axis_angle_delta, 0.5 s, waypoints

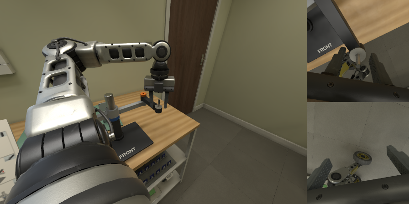R 100 -499 717, 0 0 -100, -87 -50 0, 110. L 327 370 993, 0 0 -100, 76 -65 0, 48. Base. Head 55 30. Camera 92 74 1224, 50 71 -50, 82 -57 0

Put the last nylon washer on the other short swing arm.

right position: 0.0 0.0 0.0; rotation: -0.09 1.00 0.01 0.2
left position: 0.0 0.0 1.7; rotation: -0.95 -0.33 0.02 0.2
base: 0.0 0.0 0.0
